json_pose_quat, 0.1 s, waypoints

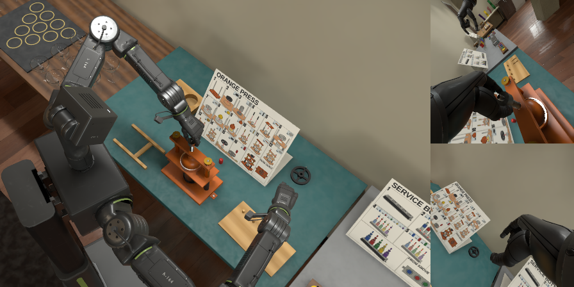R 560 -315 377, 35 25 -91, 74 52 43, 23, tips 12 15 104, 13 64 105, 5 37 62, -8 34 55, -18 33 50. L 455 45 279, 1 0 -100, -35 94 0, 14, tips 13 -22 104, 12 -59 106, 6 -38 53, -8 -36 47, -18 -35 43. Base. Camera 32 -661 1622, 31 42 -85, 84 -53 5
{"right": {"position": [0.560, -0.315, 0.377], "rotation": [0.099, 0.449, 0.866, 0.194], "gripper": 0.023, "thumb": [0.012, 0.015, 0.104], "index": [0.013, 0.064, 0.105], "middle": [0.005, 0.037, 0.062], "ring": [-0.008, 0.034, 0.055], "little": [-0.018, 0.033, 0.050]}, "left": {"position": [0.455, 0.045, 0.279], "rotation": [0.006, -0.179, 0.984, -0.001], "gripper": 0.014, "thumb": [0.013, -0.022, 0.104], "index": [0.012, -0.059, 0.106], "middle": [0.006, -0.038, 0.053], "ring": [-0.008, -0.036, 0.047], "little": [-0.018, -0.035, 0.043]}, "base": [0.000, 0.000, 0.000]}

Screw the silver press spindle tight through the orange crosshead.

{"right": {"rotation": [0.100, 0.450, 0.866, 0.193], "thumb": [0.013, 0.015, 0.104], "middle": [0.005, 0.037, 0.061]}, "left": {"position": [0.455, 0.044, 0.279], "rotation": [0.005, 0.002, 1.000, -0.007], "gripper": 0.000, "thumb": [0.014, -0.035, 0.100], "index": [0.015, -0.040, 0.100], "ring": [-0.008, -0.035, 0.048], "little": [-0.018, -0.034, 0.043]}}
